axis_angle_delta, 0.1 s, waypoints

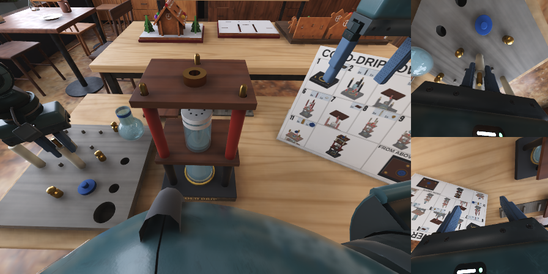R 338 -349 1013, -1 1 -100, 21 98 1, 88. L 424 292 831, 1 0 -100, -32 95 0, 21. Base. Head -11 49. Camera 106 -15 1175, 64 -12 -76, -19 -98 0

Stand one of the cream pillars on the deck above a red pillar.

right position: 0.0 0.1 0.0; rotation: -0.30 -0.24 0.92 0.3
left position: 0.0 0.0 1.5; rotation: -0.82 0.52 -0.23 0.6; gripper: 1.7
base: 0.0 0.0 0.0
head: 0.2 -0.2
